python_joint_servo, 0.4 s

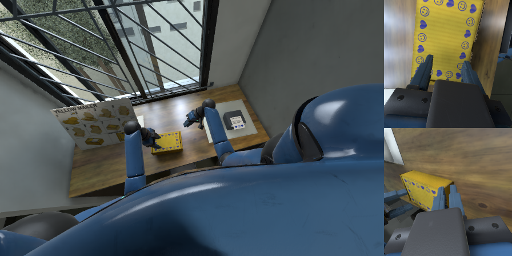R joints 4 6 93 36 -94 1, 489 -111 94, 8 58 -81, 2 -81 -58, 10. L joints -8 2 103 20 -104 -86, 425 90 93, -7 -33 -94, -99 16 1, 55. Torso joints 709. Base. Camera 89 -19 864, 42 -14 -89, -31 -95 0
right.servo_j([0.065, 0.098, 1.617, 0.627, -1.642, 0.011])
right.gripper.move(0.010)
left.servo_j([-0.146, 0.026, 1.793, 0.352, -1.823, -1.500])
left.gripper.move(0.055)
torso.move(0.709)
base.move(0.000, 0.000, 0.000)

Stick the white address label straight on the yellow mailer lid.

right.servo_j([0.136, 0.088, 1.769, 0.498, -1.825, -0.269])
right.gripper.move(0.035)
left.servo_j([-0.008, 0.052, 1.676, 0.438, -1.780, -1.647])
